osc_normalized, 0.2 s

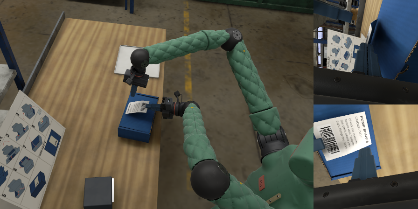R 777 -407 1021, 12 12 -99, 98 -17 10, 0. L 698 -360 987, 96 -17 -21, -20 3 -98, 0. Base. Camera 738 487 2019, -6 -64 -76, -100 -2 10

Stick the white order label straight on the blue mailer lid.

[-0.010, 0.079, -0.090, 0.000, 0.000, 0.000, 1.00, -0.019, 0.005, -0.079, 0.000, 0.000, 0.000, 1.00, 0.000, 0.000, 0.000]
